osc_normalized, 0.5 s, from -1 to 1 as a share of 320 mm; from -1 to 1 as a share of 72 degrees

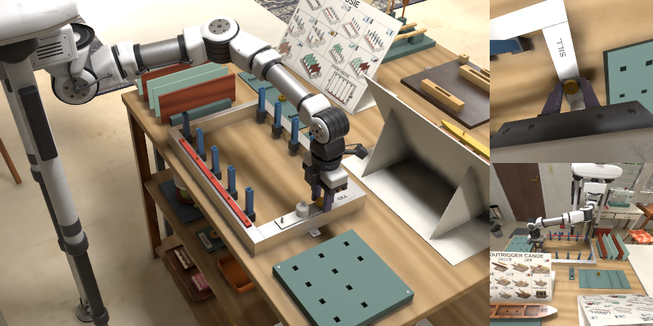R 644 -467 66, 1 -1 -100, -3 -100 1, 34. Base. Camera 12 -1184 992, 38 65 -65, 86 -51 0

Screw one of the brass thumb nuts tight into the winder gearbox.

[0.000, 0.000, -0.002, 0.001, 0.006, 0.630, 1.00, 0.000, 0.000, 0.000]
